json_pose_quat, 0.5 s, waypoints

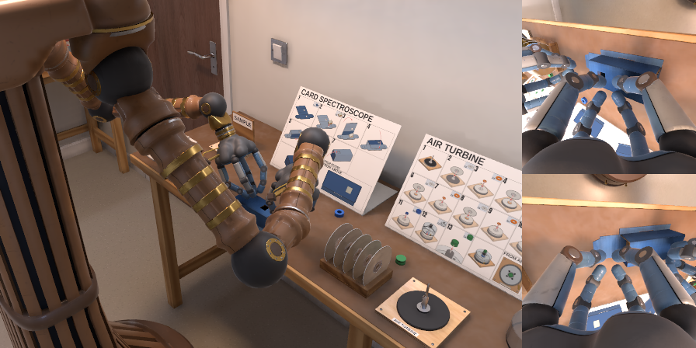R 508 -289 77, -2 30 -95, 67 71 21, 21, tips 0 -21 179, 21 0 179, 0 20 179, -21 0 179. L 503 -149 93, 4 -57 -82, -74 53 -41, 22, tips 0 21 179, 20 0 179, 0 -21 179, -21 0 179. Base. Camera -346 -1120 978, 57 62 -54, 74 -68 -1
{"right": {"position": [0.508, -0.289, 0.077], "rotation": [0.064, -0.353, -0.923, -0.140], "gripper": 0.021, "thumb": [0.000, -0.021, 0.179], "index": [0.021, 0.000, 0.179], "middle": [0.000, 0.020, 0.179], "ring": [-0.021, 0.000, 0.179]}, "left": {"position": [0.503, -0.149, 0.093], "rotation": [0.106, 0.392, -0.870, 0.281], "gripper": 0.022, "thumb": [0.000, 0.021, 0.179], "index": [0.020, 0.000, 0.179], "middle": [0.000, -0.021, 0.179], "ring": [-0.021, 0.000, 0.179]}, "base": [0.000, 0.000, 0.000]}

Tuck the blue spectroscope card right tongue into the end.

{"right": {"position": [0.509, -0.300, 0.028], "rotation": [0.034, -0.356, -0.930, -0.082], "ring": [-0.021, 0.000, 0.178]}, "left": {"position": [0.502, -0.150, 0.091], "rotation": [0.107, 0.392, -0.870, 0.280], "index": [0.021, 0.000, 0.179], "ring": [-0.020, 0.000, 0.179]}}
